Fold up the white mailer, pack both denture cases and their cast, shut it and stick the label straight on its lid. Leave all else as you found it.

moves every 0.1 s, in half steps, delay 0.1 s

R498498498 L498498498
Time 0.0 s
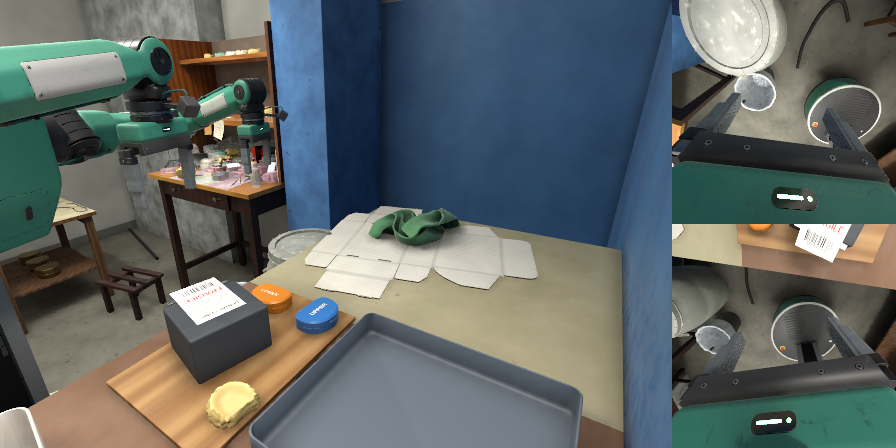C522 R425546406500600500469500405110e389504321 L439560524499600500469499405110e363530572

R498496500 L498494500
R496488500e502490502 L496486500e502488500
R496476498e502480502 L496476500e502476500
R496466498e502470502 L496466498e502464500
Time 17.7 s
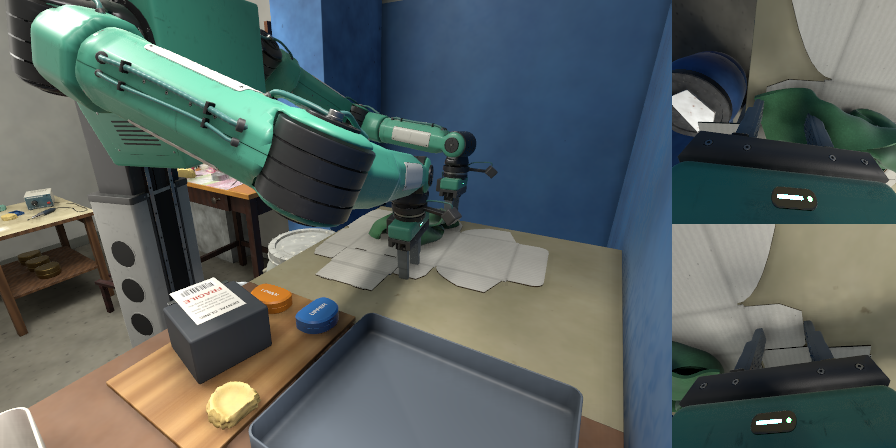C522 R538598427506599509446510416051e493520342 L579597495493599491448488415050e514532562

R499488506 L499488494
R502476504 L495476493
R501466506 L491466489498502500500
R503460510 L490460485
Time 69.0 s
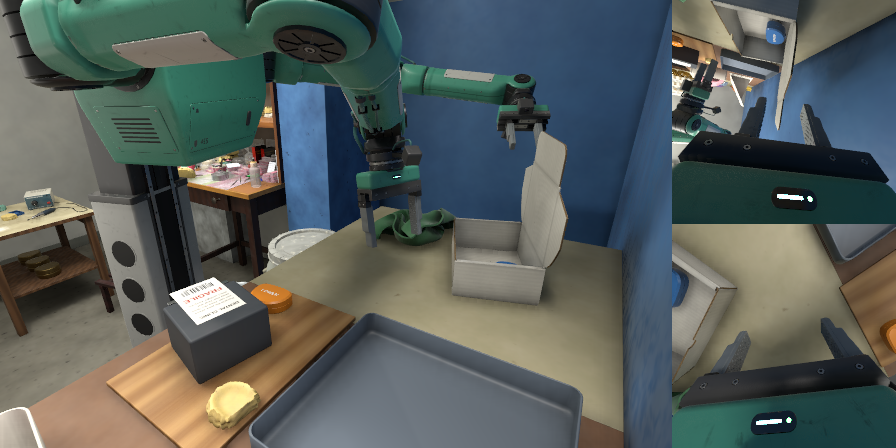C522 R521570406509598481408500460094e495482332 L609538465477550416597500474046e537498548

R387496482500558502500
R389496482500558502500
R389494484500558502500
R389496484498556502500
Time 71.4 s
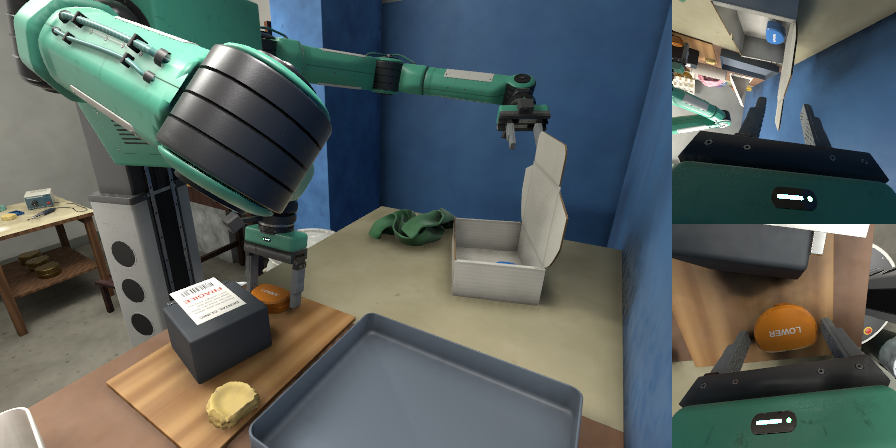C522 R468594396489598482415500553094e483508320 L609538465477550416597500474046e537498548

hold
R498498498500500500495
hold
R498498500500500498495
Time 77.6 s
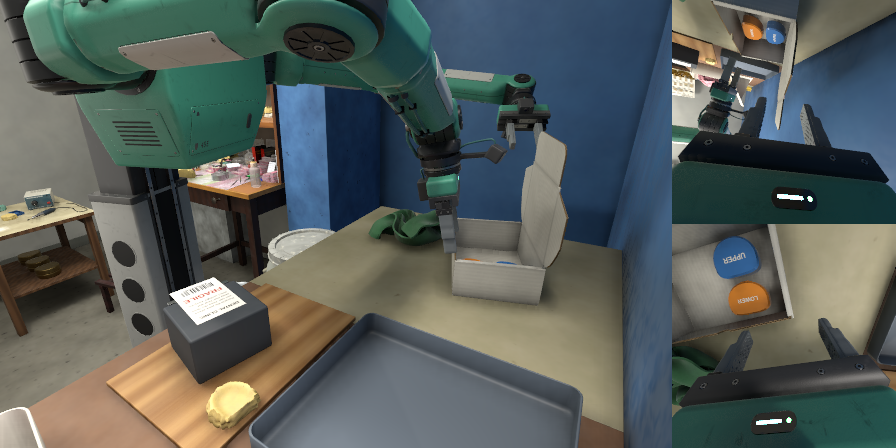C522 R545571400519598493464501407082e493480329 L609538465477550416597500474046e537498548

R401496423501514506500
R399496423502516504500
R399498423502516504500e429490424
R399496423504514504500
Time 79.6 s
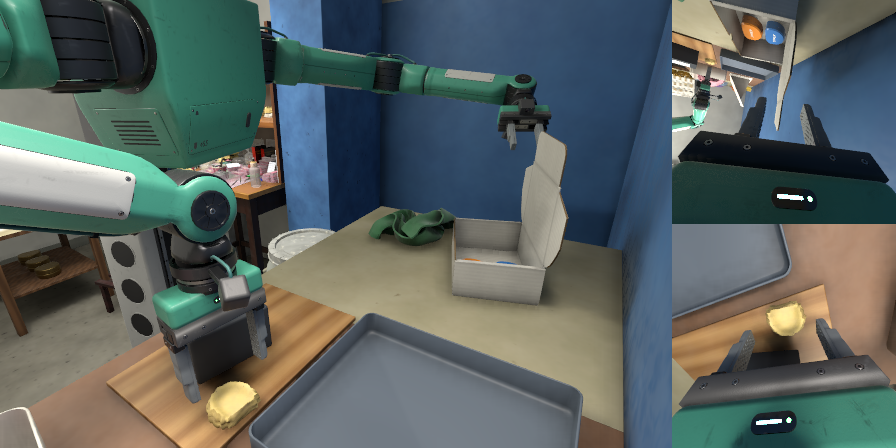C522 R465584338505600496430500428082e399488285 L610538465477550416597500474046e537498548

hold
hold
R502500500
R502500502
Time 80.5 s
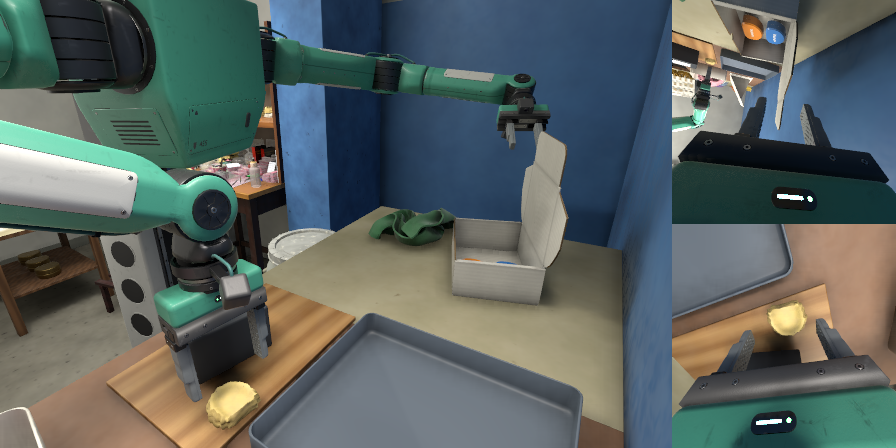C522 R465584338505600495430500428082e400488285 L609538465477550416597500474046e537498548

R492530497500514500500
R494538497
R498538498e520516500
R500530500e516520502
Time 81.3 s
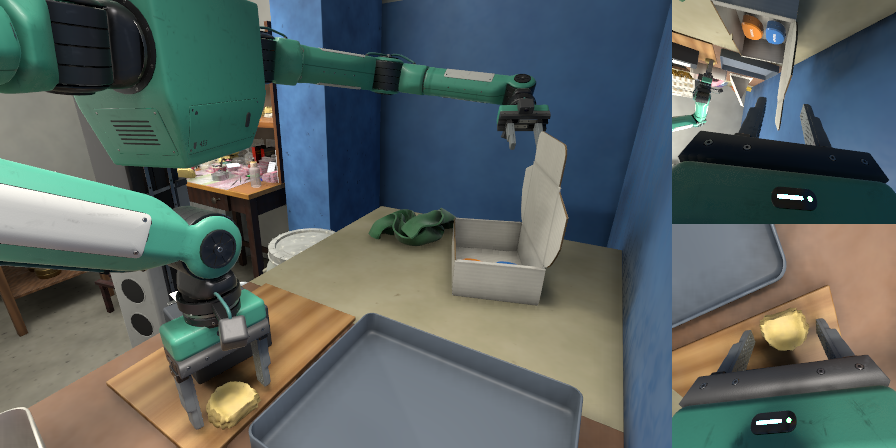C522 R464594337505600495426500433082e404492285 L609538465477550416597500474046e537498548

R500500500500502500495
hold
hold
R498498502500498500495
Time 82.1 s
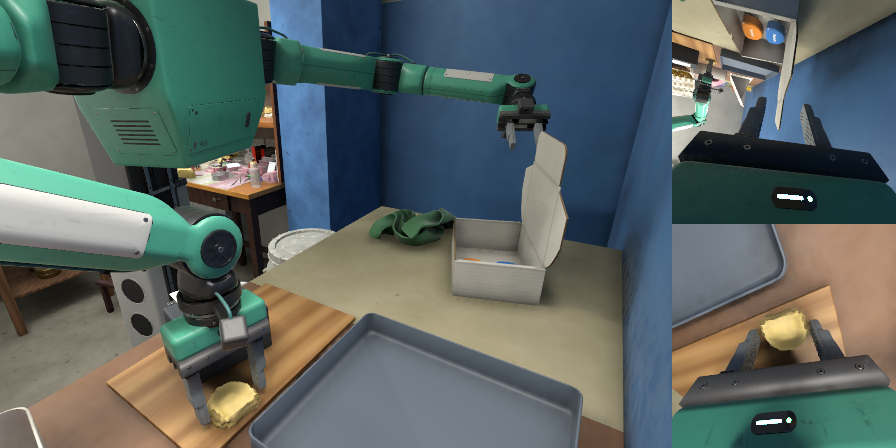C522 R465595338504600495426500433067e404492285 L609538465477550416597500474046e537498548

hold
R498498500500500500495
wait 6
R498498502
hold
hold
R496448504
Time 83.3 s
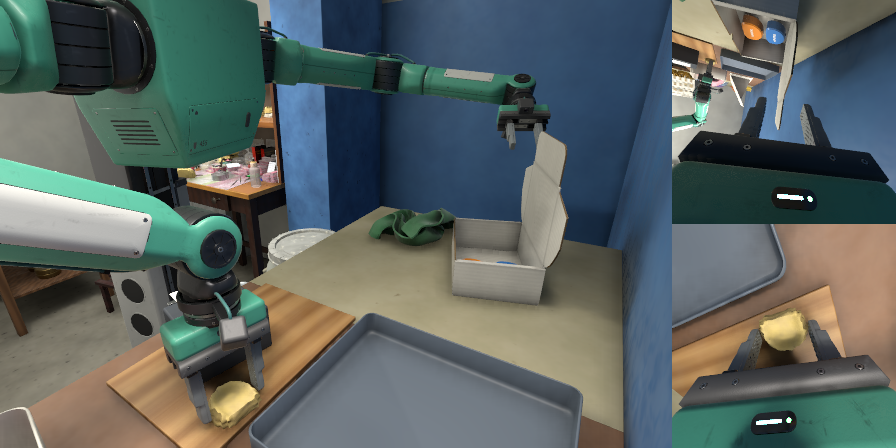C522 R464594338504600495426500433063e404492285 L609538465477550416597500474046e537498548

R495400508
R502382516
R519394530498500500500
R549426549498494500500
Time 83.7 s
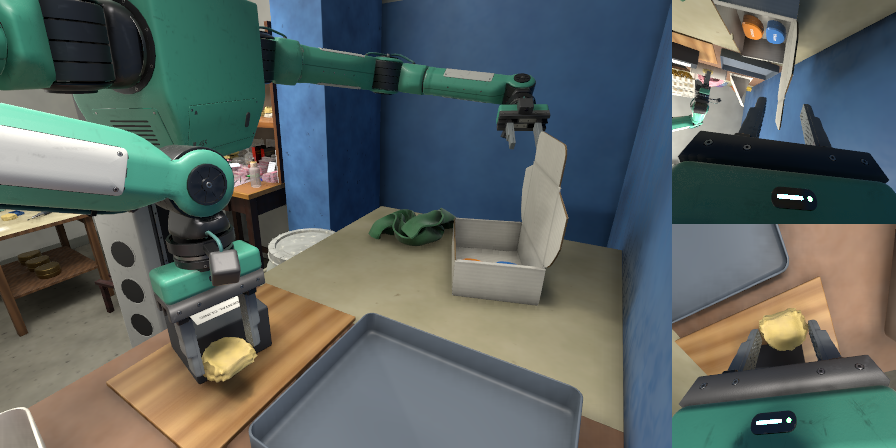C522 R466572341505600495426500433063e398488285 L609538465478550416597500474046e537498548

R576464566500490500500e639490496
R589488574500488502500e666492507
R591498576500486500500e662498523
R588502578500484498500e649504534
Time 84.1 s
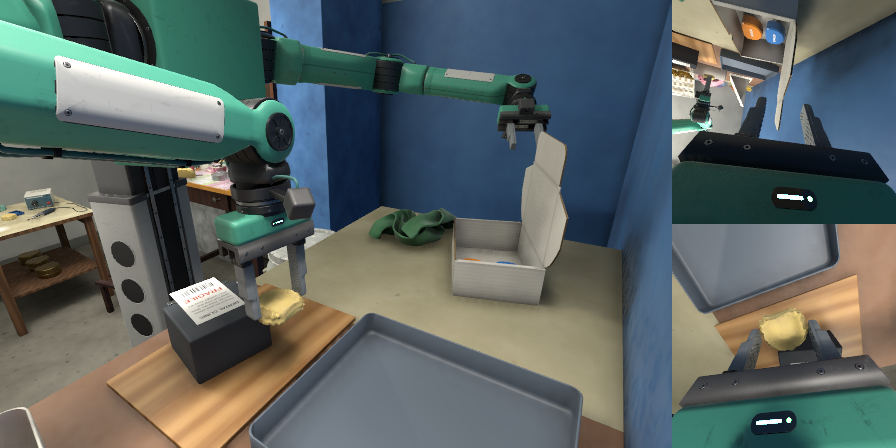C522 R485568356504600495432499427063e430487286 L610538465477550416597500474046e537498548

R588502578500484498500e644502547
R588502578500484500500
R591502576502484498500
R591502576502486498500
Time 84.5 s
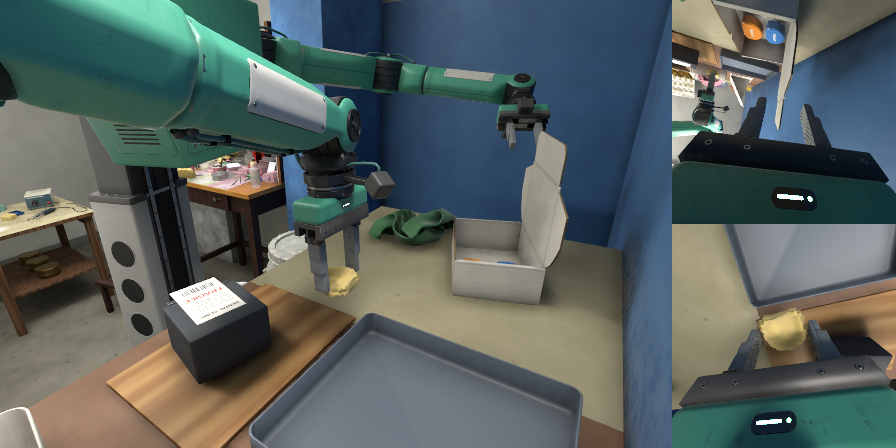C522 R505569372505600496441500419063e458488297 L609538465477550416597500474046e537498548

R591502576500486498500
R589502576500484498500
R591502576500484498500e588506580
R591502576500484500500e580504579
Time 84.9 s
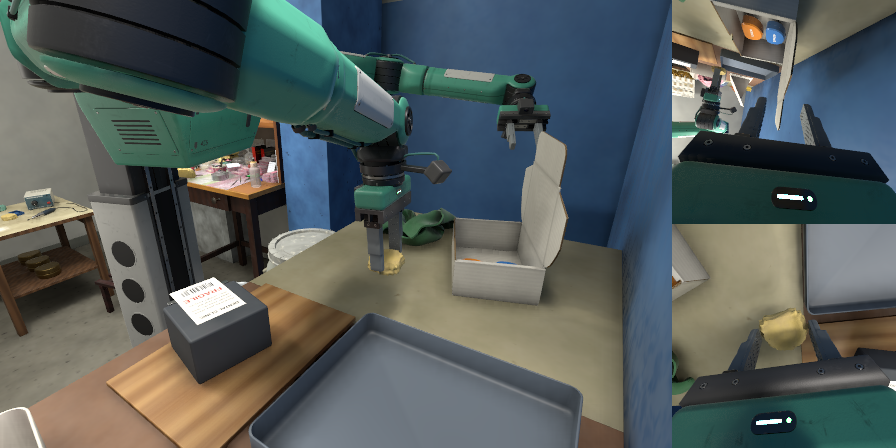C522 R525570389506600496450500413063e479489312 L609538465477550416597500474046e537498548

R591502576500484498500e574510584
R591502574500486498500e565512585
R591502574500486498500e563512593
R591504574500484498500e555514592
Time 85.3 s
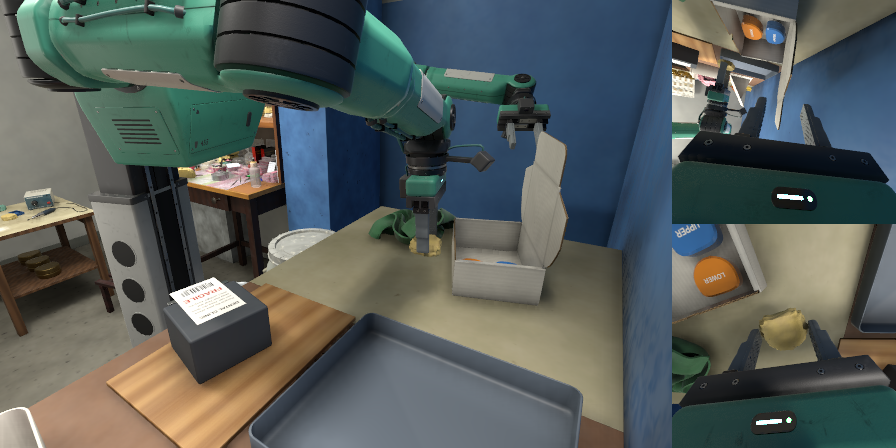C522 R548571408506600497462499408063e494491331 L609538465477550416597500474046e537497548

R591502574502484498500
R591502574502490498500
R591502572500494498500
R591504572
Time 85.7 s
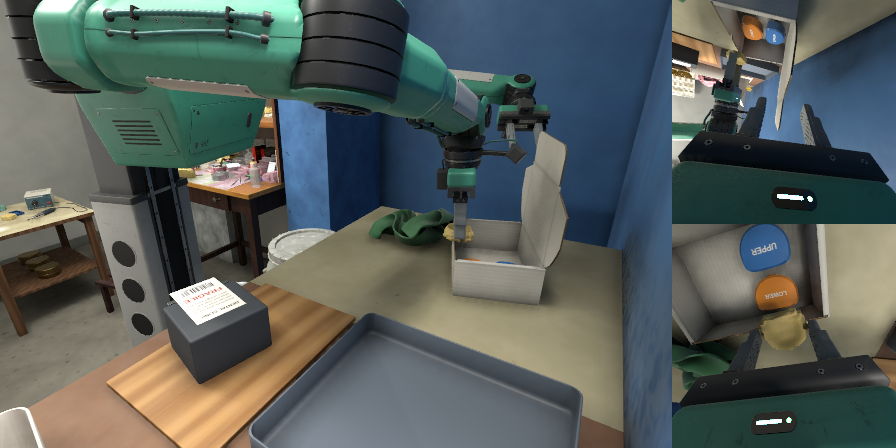C522 R565572422505600498468500405063e504495353 L609538465477550416597500474046e537498548

R589510570
R576534560
R560562544
R532592521
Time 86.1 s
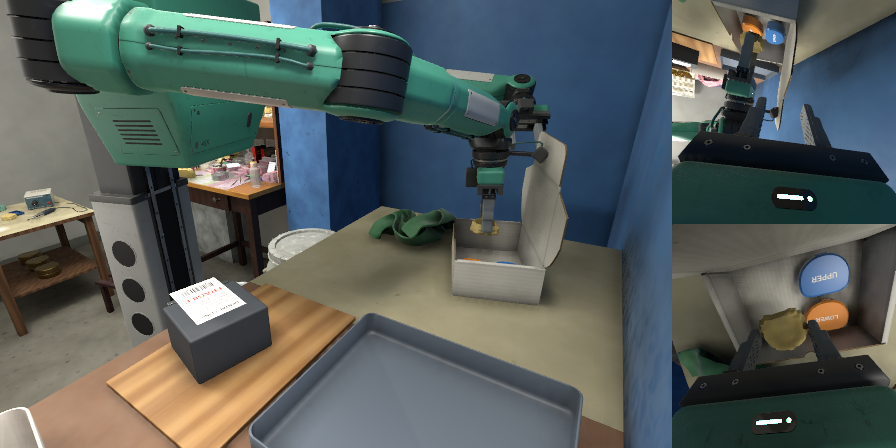C522 R583582436505600498469500405063e508502379 L609538465477550416597500474046e537498548

R510604503
R499578492
R497538492
R497516494
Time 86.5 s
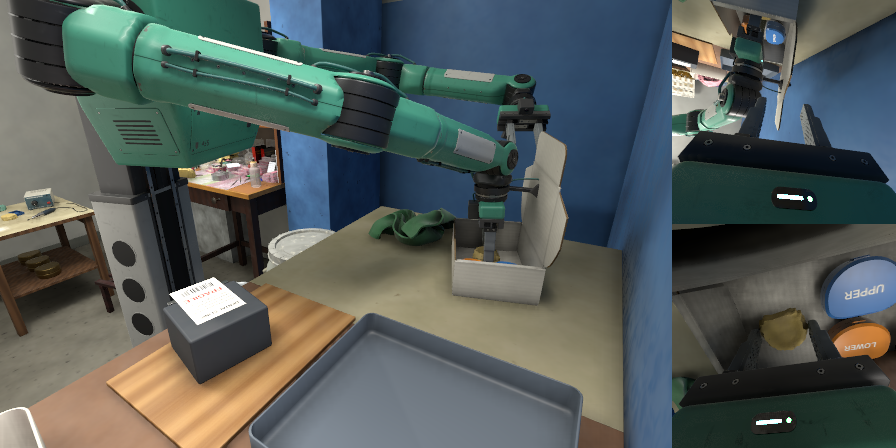C522 R584596436506600498469500405063e506512387 L609538465477550416597500474046e537498548

R496512496500500500513
hold
R498506496
hold
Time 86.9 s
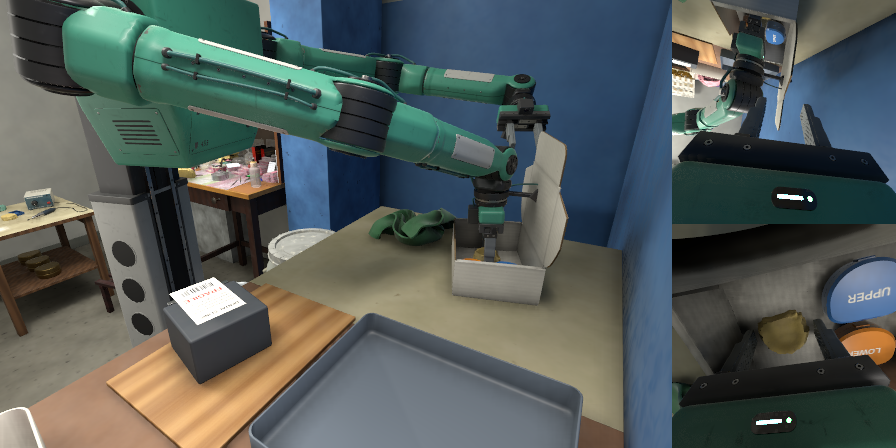C522 R584598436506600498469500405076e506513389 L610538465477550416597500474046e537498548

hold
hold
hold
hold
hold
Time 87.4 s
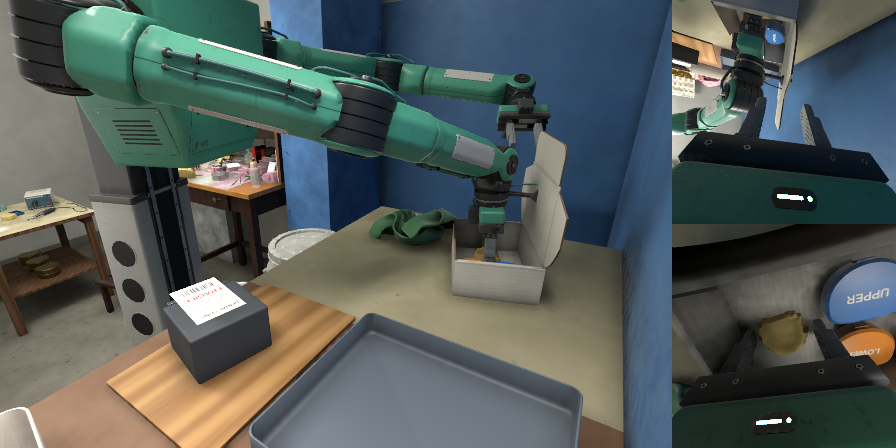C522 R584598436506600498469500405076e506513388 L610538465477550416597500474046e537498548

hold
R492496495
hold
hold
hold
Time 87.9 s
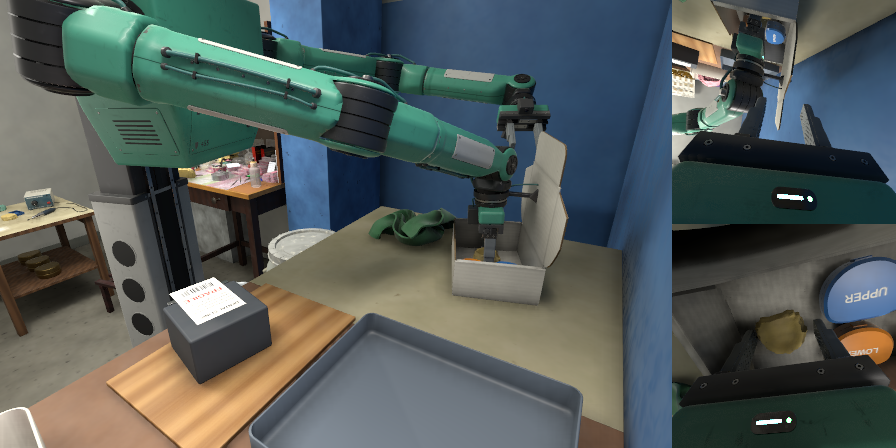C522 R583597436506600498469500405076e506513387 L609538465477550416597500474046e537498548

R496474500 L497498494
R496446500 L497498488500502500500e510512479
R496424496 L497496490e508512481
R495418493
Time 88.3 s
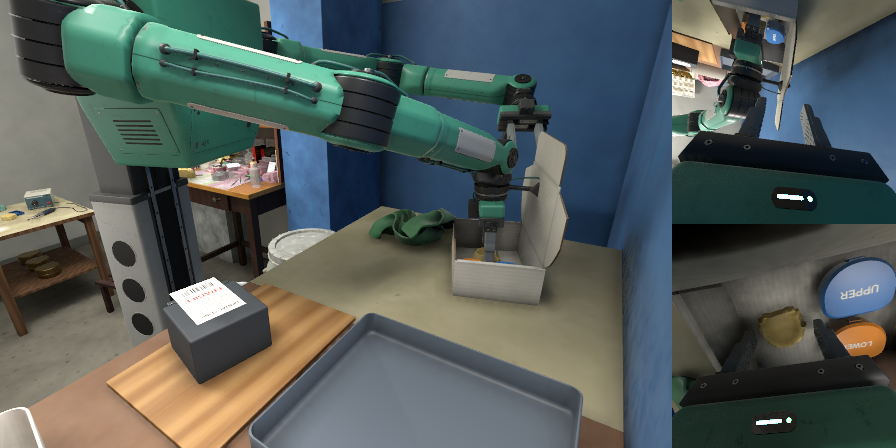C522 R583590436506600498469500405076e507507383 L610538464476550416596500473046e537499547

R492414485
R487418470
R483434450504506500500
R477450435512516503460
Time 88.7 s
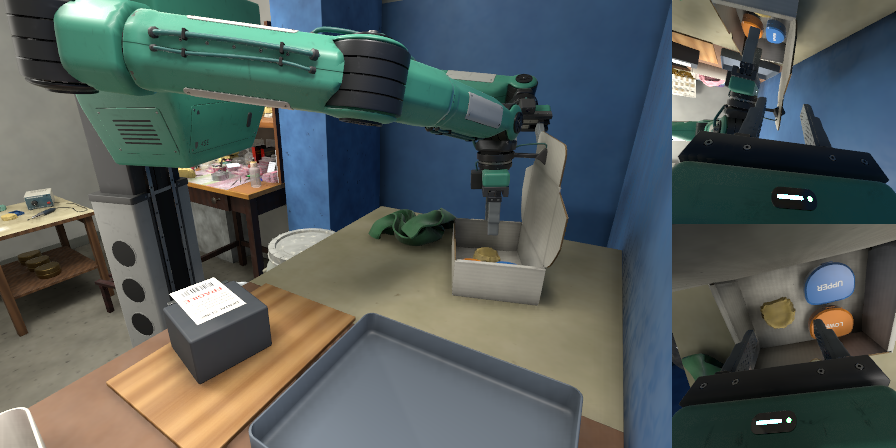C522 R581572430507600499467501406076e508497370 L610538464477549416596500473046e537499547

R473462429526534505460
R471466429535552508460
R471468429541560510478
R473466431543562509500
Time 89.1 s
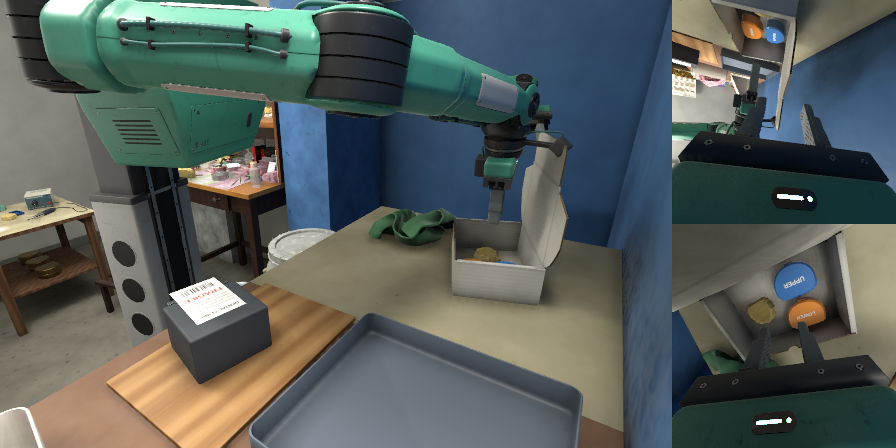C522 R576564415506598520438519424024e501497345 L610538464477550416596500473046e537499547

R475466429545562509500
R477466429543560509500
R479464427543562509500
R483464428543560509500
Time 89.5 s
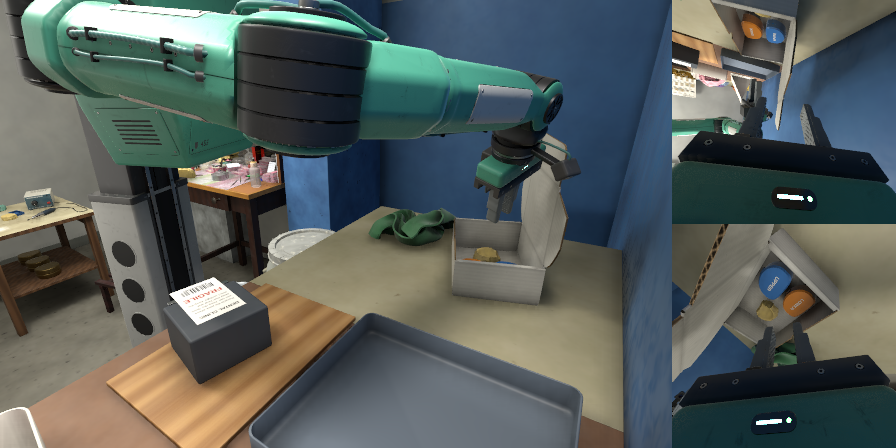C522 R572558402514589543413532463024e486502321 L610538464477550416596500473046e537499547

R490462427543560509500
R498460425543560509500
R510458427543560509500e433514447
R525460430543560509500e448510462
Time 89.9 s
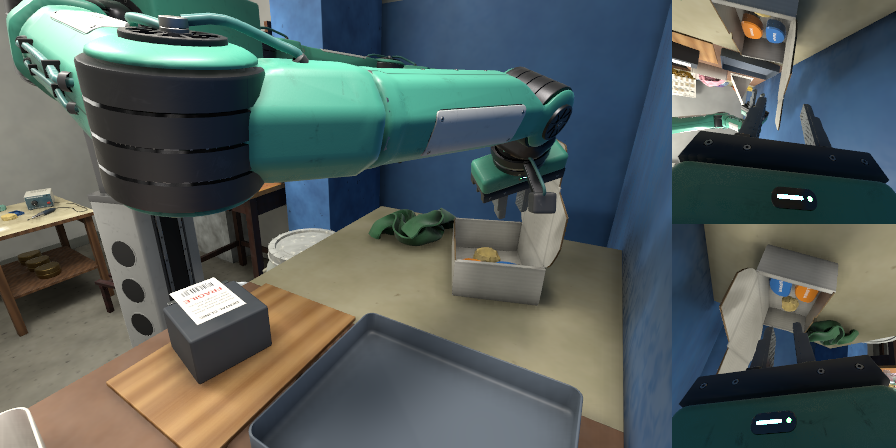C522 R570550386534574559406530516024e469506306 L609538464477550416596500473046e537499547

R550468445543560509500
R575480460543560509500
R589488475541560508500
R586492483540556506500
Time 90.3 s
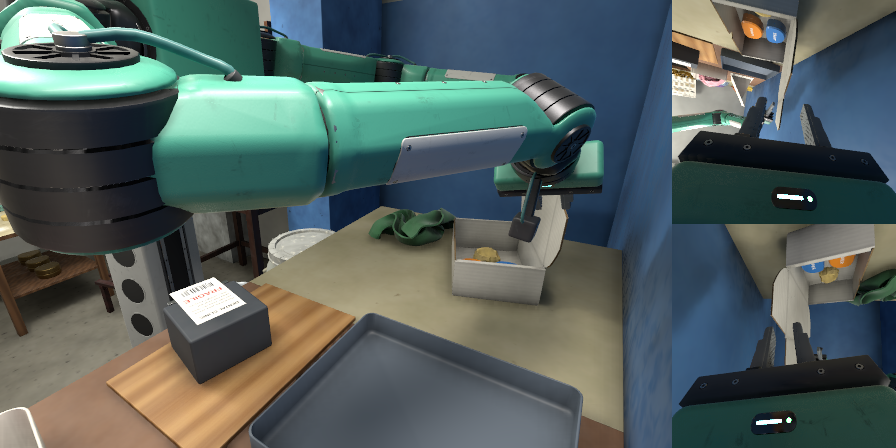C522 R583544375557557559423512563024e467509305 L609538464477550416596500473046e537499547

R551494491524536502500
R516498498508514501500
hold
hold
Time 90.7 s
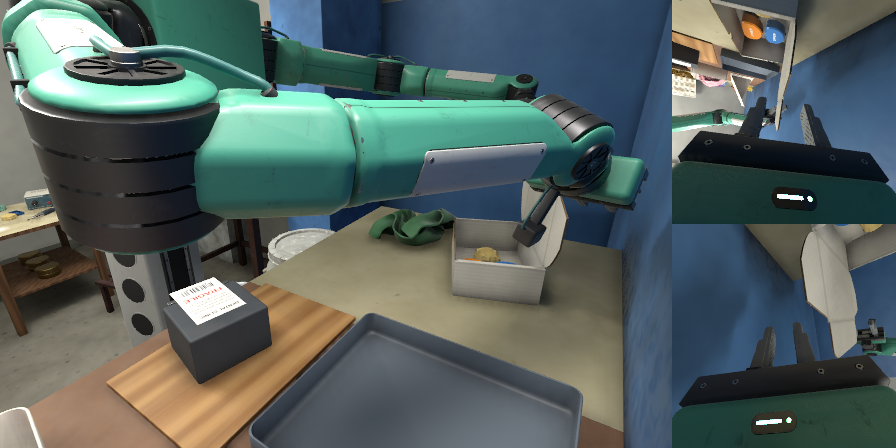C522 R592544373568550554438500579024e469509307 L609538464477550416596500473046e537499547

hold
hold
R500498502 L496498500
R500498504
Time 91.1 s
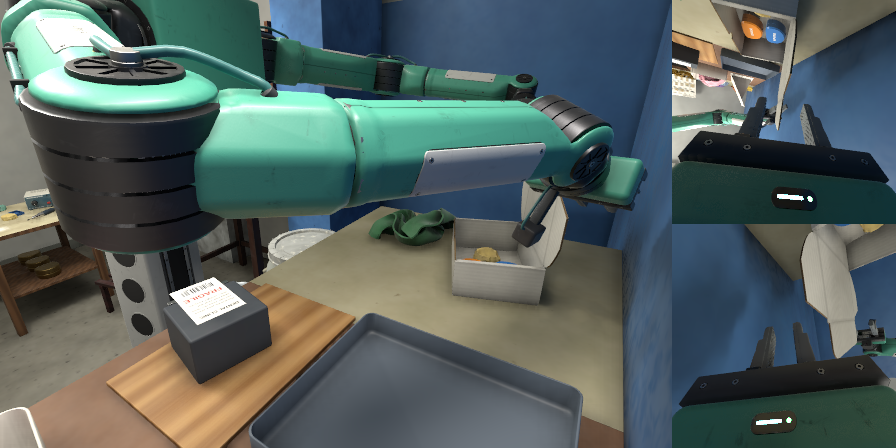C522 R593544373568550554438500578024e469509307 L609538464477550416596500473046e537499547

L496498502
hold
hold
hold
R501528508 L489512469500500498484e506522483
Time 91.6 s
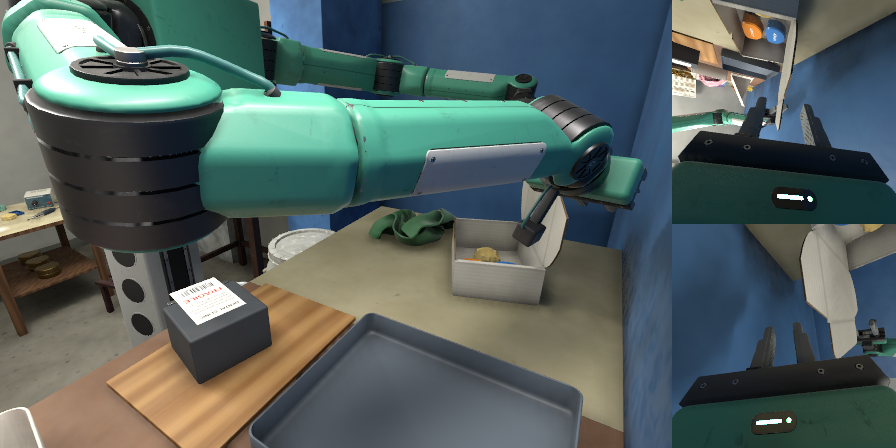C522 R593544373568550554438500578024e469509308 L609538464477550416596500473046e537499547

R504558517500498500500 L480526440e509536473
R508572519 L478534425500500500500
R508564515 L480530425
R501540510 L477530427
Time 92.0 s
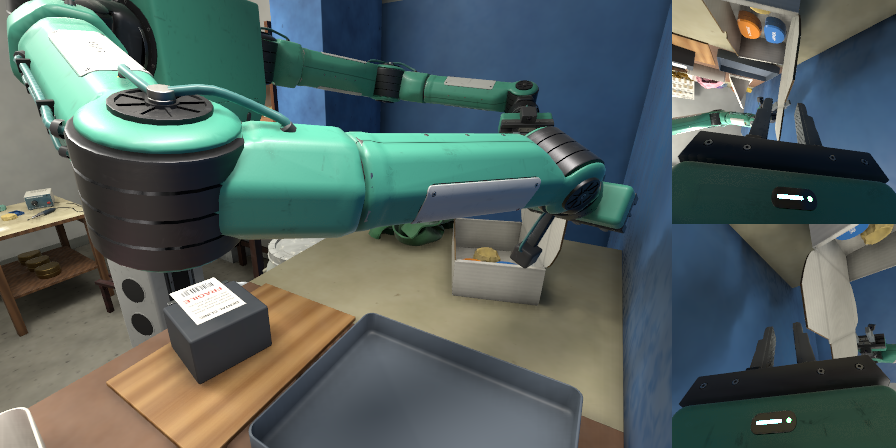C522 R595557377567550555437500578024e472517312 L606545450477550417596500473030e538505542

R493514505500496500522 L477528433500500500470
R473496505500482500500 L484516460
R454498513500466500516 L493504485
R457496526500458498500
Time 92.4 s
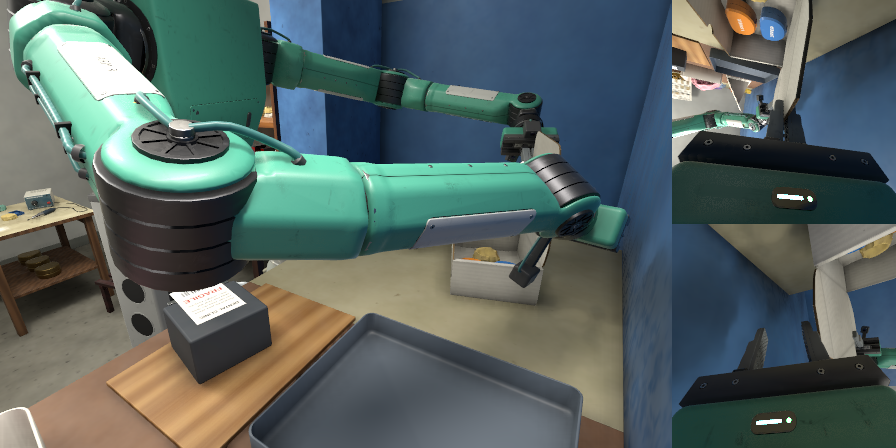C522 R592560378562551560430500572054e470521313 L603549441476550417596500473003e539508538

R470496541500454498500
R484496555500458500500
R493498566500466500500
R505498571500474500500
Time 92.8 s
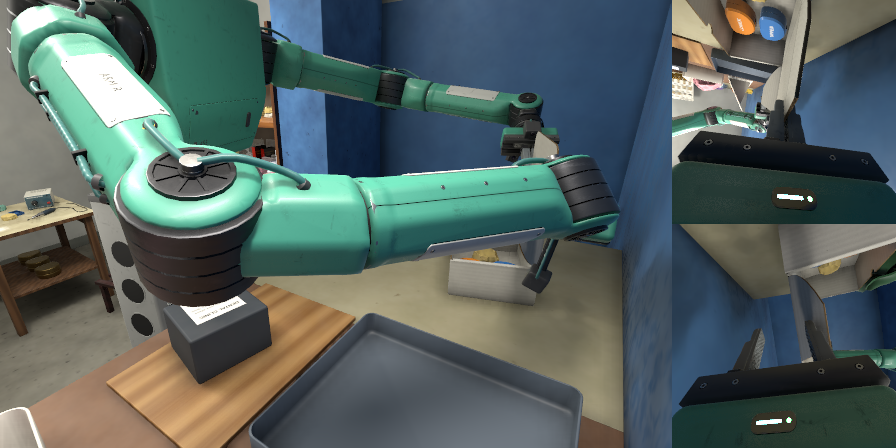C522 R586559387540550576412500547054e476525320 L603549441476550417596500472003e539508538

R515498568500482500500
R522498557500490500500 L498502500
R526498543500496500500
R520498524
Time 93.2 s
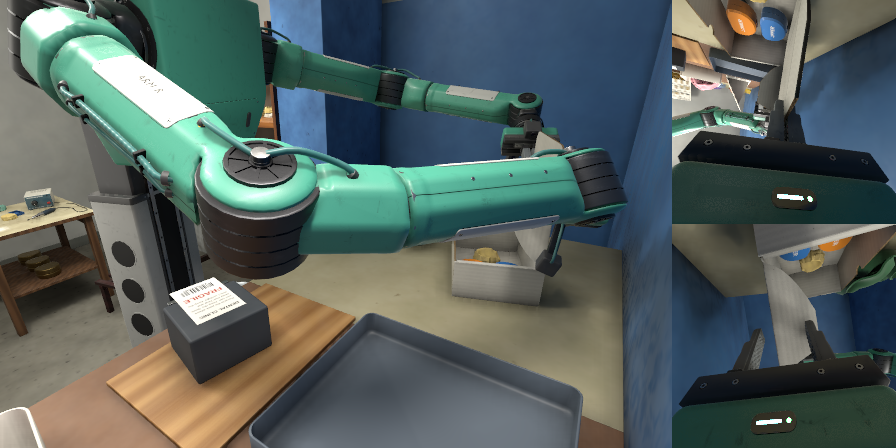C522 R590559400531550581406500535055e484525331 L603549441477550416596500473002e539508538

R511498509500500500460
R504498500500500500460
R500498500500502500460
hold
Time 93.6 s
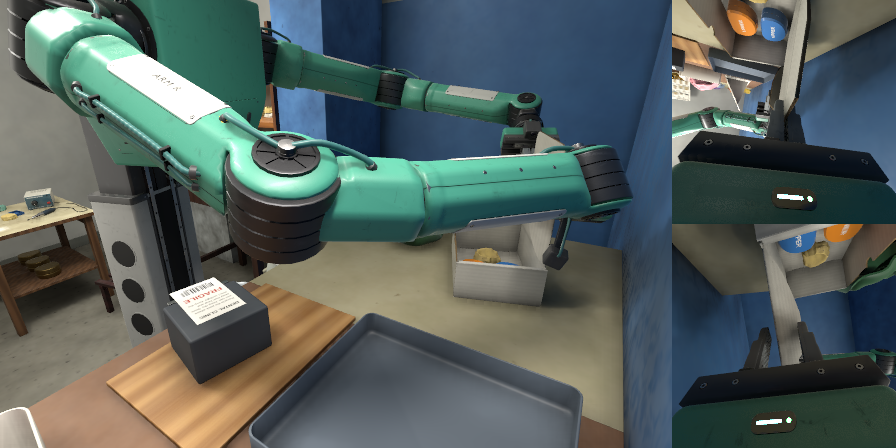C522 R592559403530550581406499535011e486524333 L603549441477550416596500473002e539508538

hold
hold
hold
R502498496500506498496
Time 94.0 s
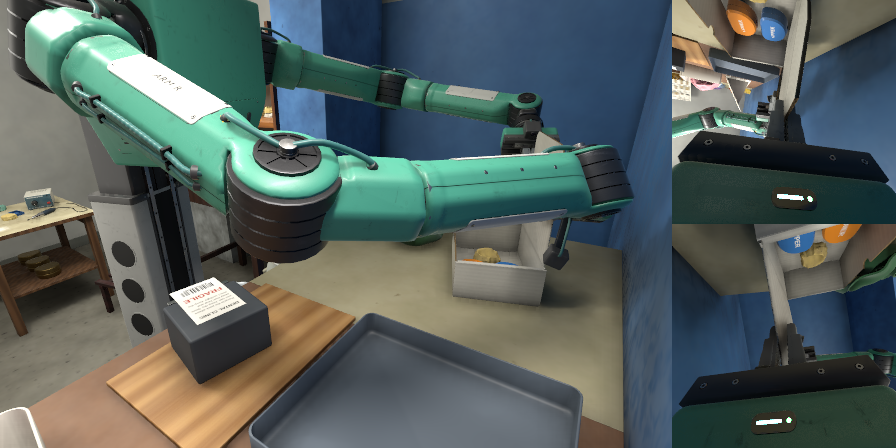C522 R592559403528550582406499533009e486524333 L603549441477550416596500473002e539508538

hold
hold
L500492516500500500534
L505480533500500500540e499486510
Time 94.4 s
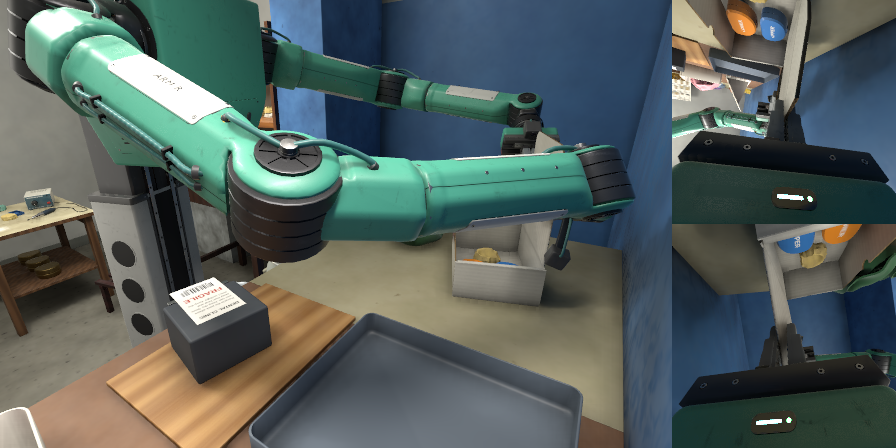C522 R592559403528550582405500533008e486524333 L604548442477550417596500473017e539508538

R503498494500508500504 L512458554500498500540
L522446561500500500527
R496498500500502500504 L546462545
L566486523502500500500
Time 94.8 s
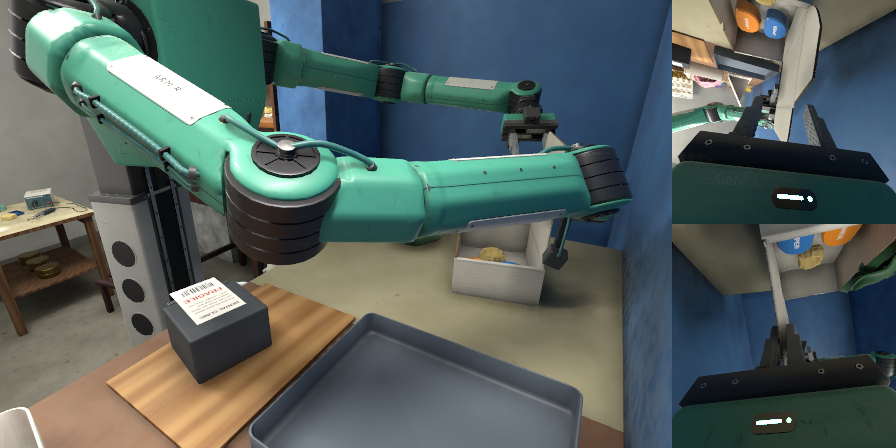C522 R592559402531550581407500536007e486525332 L610540453477550416596500473055e539503540

L562526506
L544556501
L518578500
L496580502
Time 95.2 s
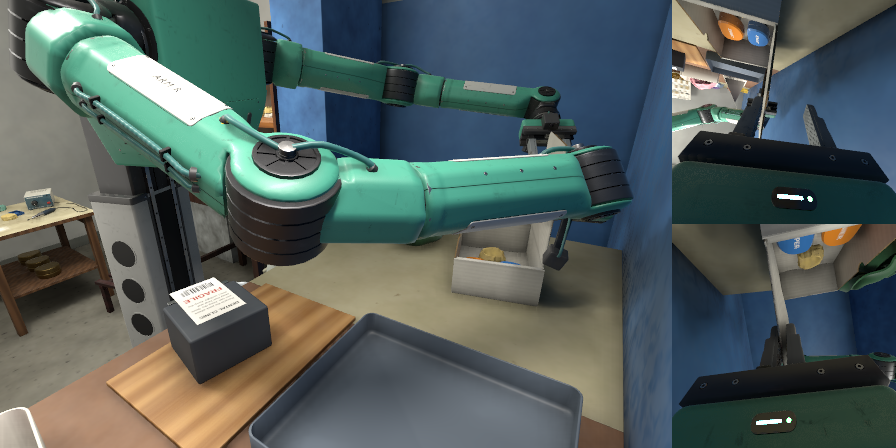C522 R593559402530550581406499535007e486525332 L620550454477550417596500473055e543507524

L469552507
L445518510
L435500505
L437496487
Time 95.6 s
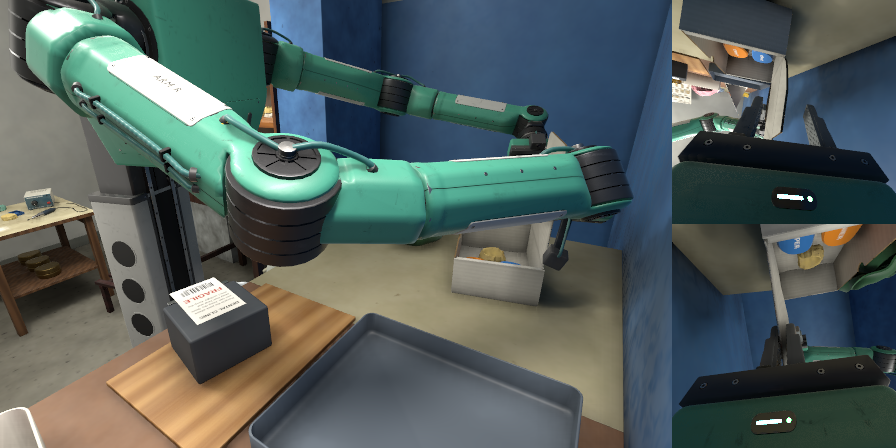C522 R593559403531550581407500536007e486525332 L609558455477550417596500474055e539512536

L445496466498500500500
L453496453
L464498444
L476498439
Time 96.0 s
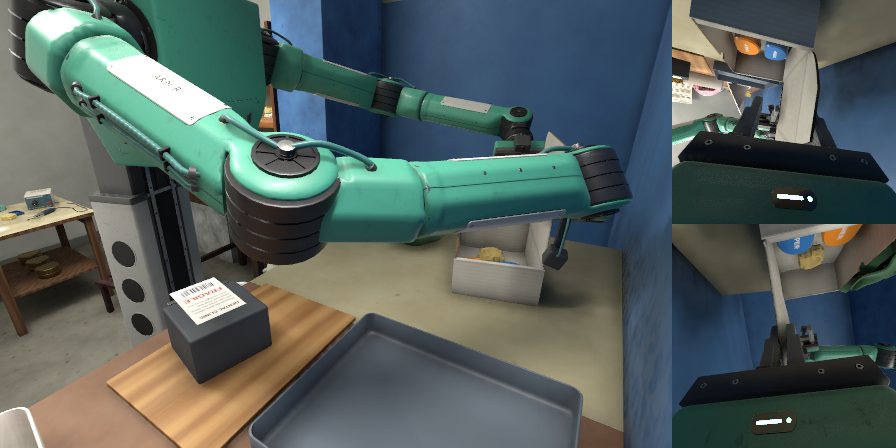C522 R592559402530550581406500535008e486524333 L602557447477550416597500474055e536513541

L486498440
L495498449
L498496464
L497496474500502500460
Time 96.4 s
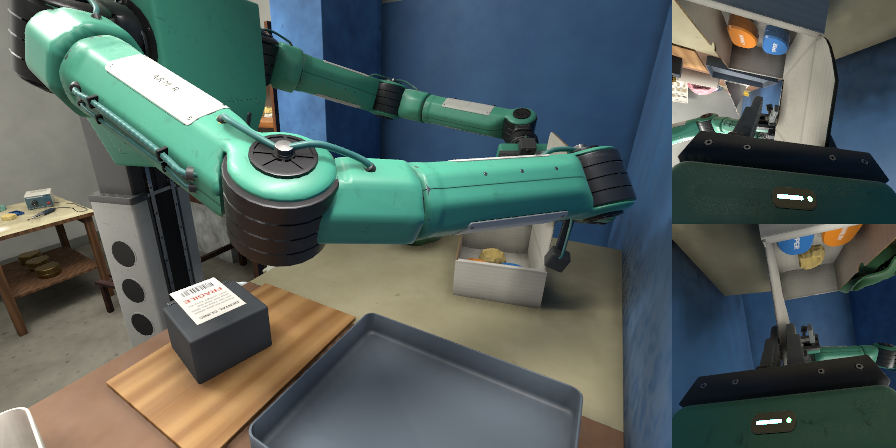C522 R593559400531550581407500536007e485524331 L602557439478550416597500475055e538514537

L494498479500504500460
L490500481500504500460
L486502480500506500477
R506498517502506500504 L484502480
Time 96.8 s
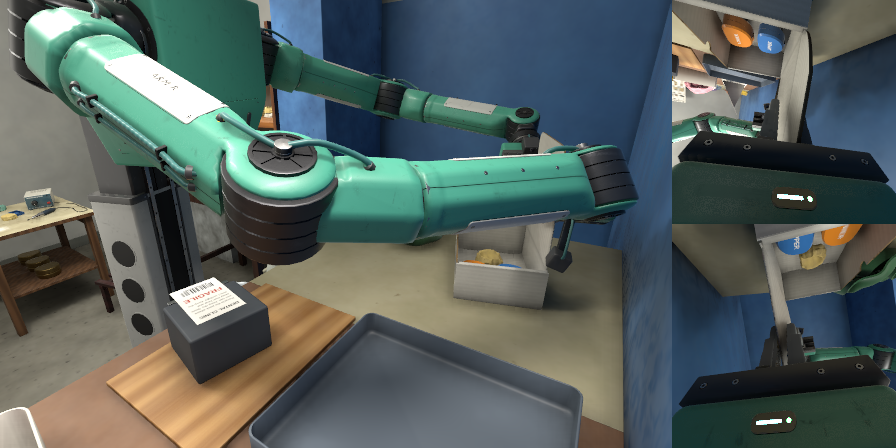C522 R592559400528551582406500533009e486524332 L603557439478550416597500475005e538514536

R506498517502506498500 L484502480500504500500
hold
hold
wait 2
L493490505500502500531e504490496
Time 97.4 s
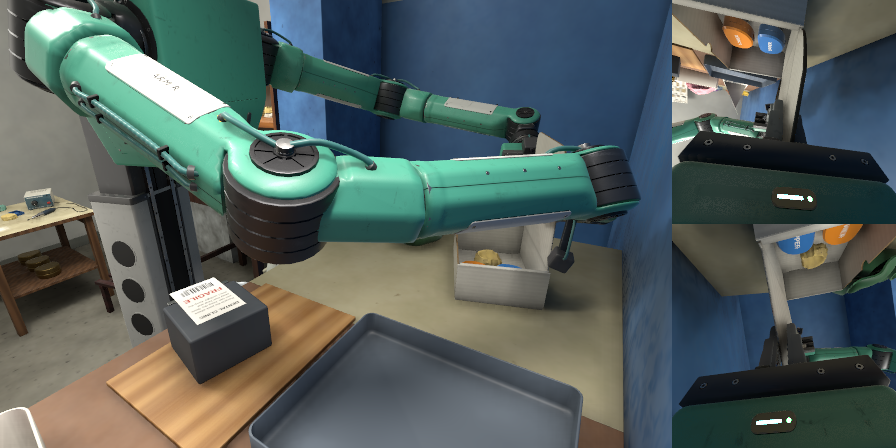C522 R592559400528551582405500532009e486524332 L603557438478550416597500474004e538514536

L501474530
L507448547
L513432552500500500527
L520426544
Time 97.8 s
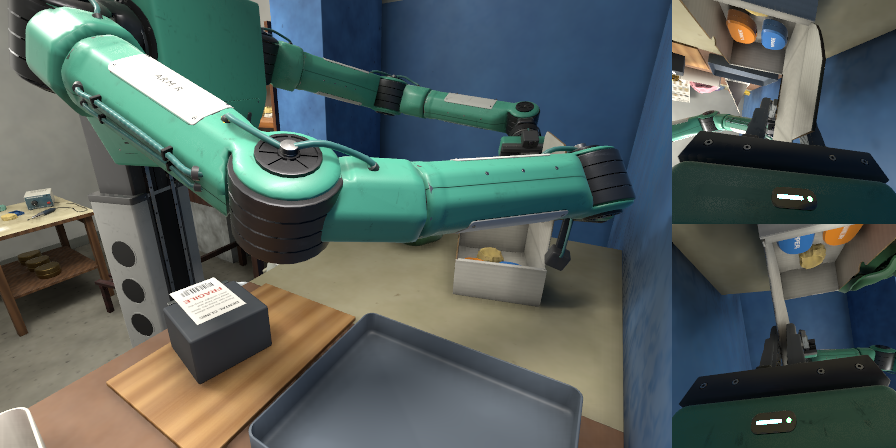C522 R593559403530550581406500535008e486525333 L605548447477550416597500474055e538509541

R498498498500502500504 L529436533
R498498498 L549464515
L564498501
L553536493502502500500
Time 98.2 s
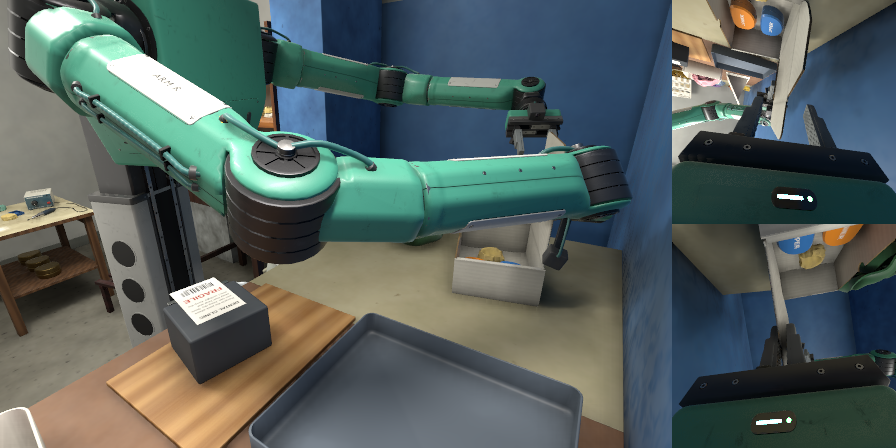C522 R593559403531550581406500535008e486525333 L613540451477550416596500474055e541506533

L531562495
L510576499
L496584502
L492588501e501528470
